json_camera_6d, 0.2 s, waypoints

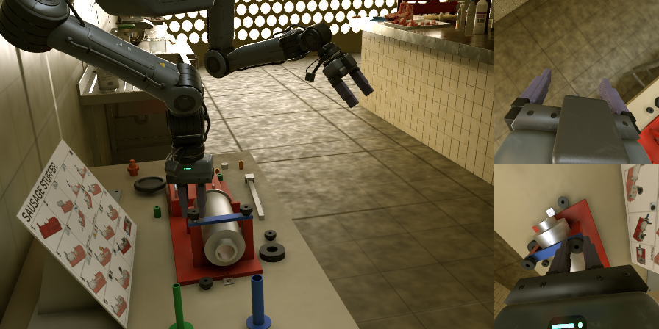R -116 101 1099, 5 94 34, -100 2 7, 27. L 319 -193 1424, 59 80 -1, -57 41 -71, 94. Base. Camera 643, -4 -93 -37
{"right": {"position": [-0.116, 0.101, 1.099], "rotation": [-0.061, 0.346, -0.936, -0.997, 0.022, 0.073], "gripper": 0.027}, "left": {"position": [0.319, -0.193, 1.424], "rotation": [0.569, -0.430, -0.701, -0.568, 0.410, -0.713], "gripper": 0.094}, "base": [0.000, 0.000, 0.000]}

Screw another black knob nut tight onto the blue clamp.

{"right": {"position": [-0.112, 0.103, 1.102], "rotation": [-0.060, 0.350, -0.935, -0.997, 0.025, 0.073], "gripper": 0.015}, "left": {"position": [0.320, -0.194, 1.425], "rotation": [0.569, -0.429, -0.701, -0.568, 0.411, -0.713], "gripper": 0.094}, "base": [0.000, 0.000, 0.000]}
